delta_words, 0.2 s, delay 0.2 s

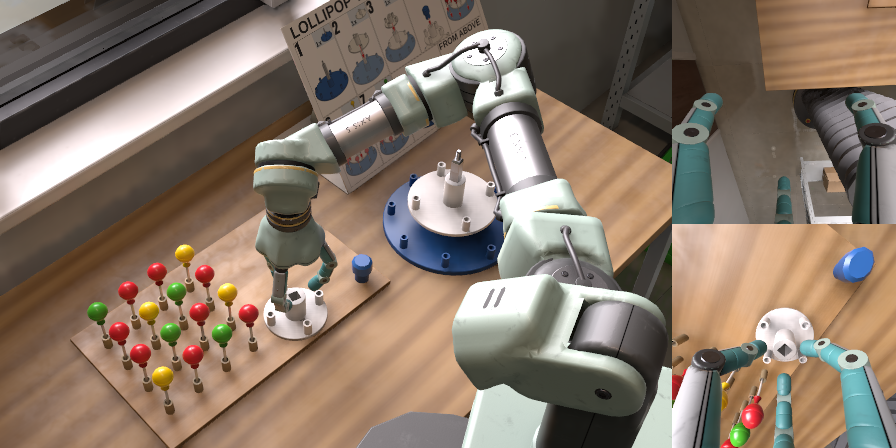R -67 1049 825, 0 100 1, 68 1 -73, 44, tips 0 -31 146, 26 15 147, -26 15 146. L -260 784 261, 0 100 0, 31 0 95, 142, tips 0 82 147, 71 -41 147, -71 -41 147. Base. Camera 1887, 0 74 67, 100 0 0

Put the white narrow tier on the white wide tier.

R right 2 down 15 open 1t500501500i500500500m501499500 L right 0 B500500500
